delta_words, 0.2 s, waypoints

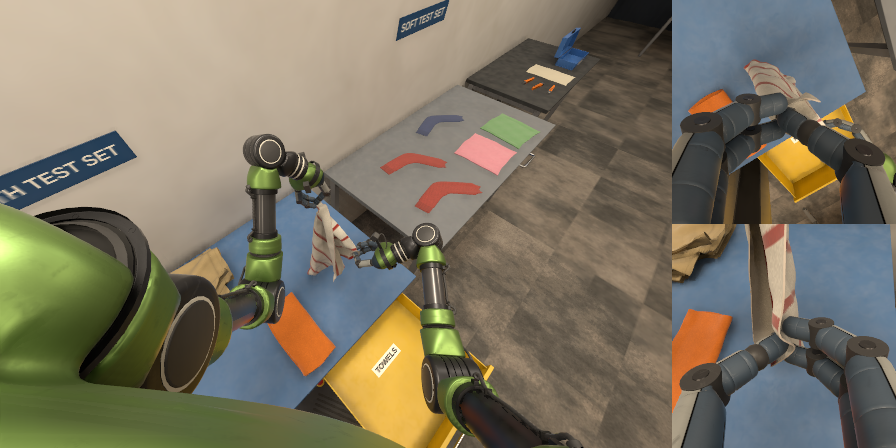R 68 742 400, -68 61 40, 52 3 85, 0, tips 0 -5 141, 12 8 144, -12 5 144. L -62 578 484, 12 99 11, 98 -14 12, 0, tips 0 4 142, 12 -6 144, -12 -5 144. Base. Head 20 55. Camera 1823, 0 82 57, 100 0 0

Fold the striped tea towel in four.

R right 6 up 14 near 14 tipnear 1 cw 2 tipright 2t500520488i500482492m500484491 L left 3 down 5 tipnear 1t500479486i500517491m500516491 B500500500
